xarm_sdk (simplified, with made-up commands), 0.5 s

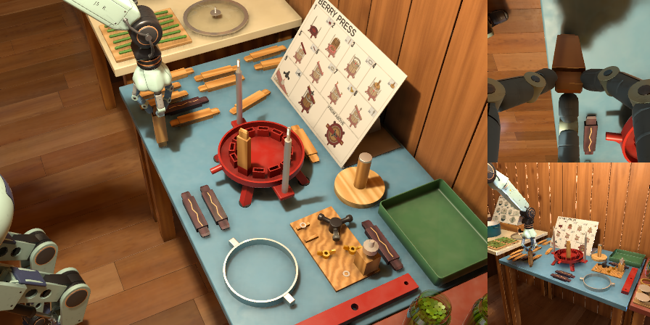R 450 -150 150, 1 0 -100, 65 -76 1, 18, tips 0 -20 146, 16 11 146, -10 6 143. Base. Camera -114 -1126 1136, 45 51 -73, 74 -67 -1
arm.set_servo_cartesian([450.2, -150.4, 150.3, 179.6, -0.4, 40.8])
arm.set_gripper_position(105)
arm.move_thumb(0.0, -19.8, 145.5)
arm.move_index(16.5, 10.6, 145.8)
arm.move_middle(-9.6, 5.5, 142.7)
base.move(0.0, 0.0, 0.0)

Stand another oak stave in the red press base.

arm.set_servo_cartesian([451.6, -155.8, 167.9, 179.9, -0.3, 38.5])
arm.set_gripper_position(16)
arm.move_thumb(0.0, -13.7, 143.0)
arm.move_index(10.5, 2.9, 142.0)
arm.move_middle(-8.6, 4.9, 142.2)
